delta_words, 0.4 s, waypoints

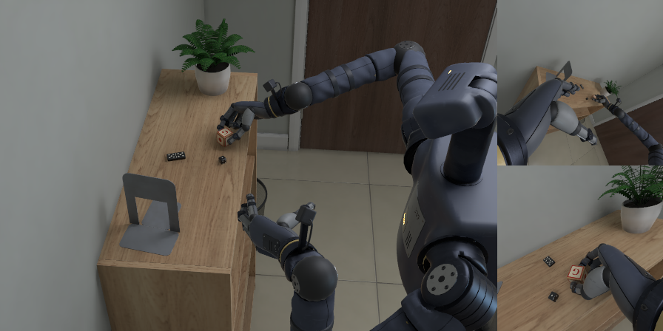R -62 1117 1394, -59 63 -50, -64 0 76, 18, tips 15 23 124, 15 67 125, 6 45 63, -10 43 56, -22 42 51. L 58 888 900, 27 23 93, 96 -11 -25, 96, tips 15 12 123, 21 -106 124, 4 -106 125, -13 -107 122, -28 -104 102. Camera 1150, 0 66 75, 100 0 0

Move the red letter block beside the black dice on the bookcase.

R down 11 close 15t501512497i502488497m500500500r500500500l501499501 L right 0
